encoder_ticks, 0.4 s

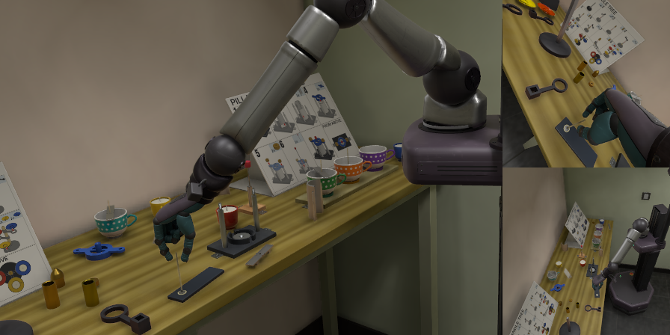R joints -54 57 -19 83 135 -14 -96, 569 375 91, 5 0 -100, 99 9 5, 8, tips 15 31 125, 16 63 126, 6 44 74, -10 40 66, -22 39 59. Torso joints 796. Base. Camera -2 1327 590, 36 -89 -29, -93 -35 -10
1430,2702,1834,2996,3582,1887,961,8,15,31,125,16,63,126,6,44,74,-10,40,66,-22,39,59,796,0,0,2048

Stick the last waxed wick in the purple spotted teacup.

1430,2703,1836,2993,3583,1884,960,5,15,34,125,15,60,126,6,43,73,-10,40,66,-21,39,59,796,0,0,2048
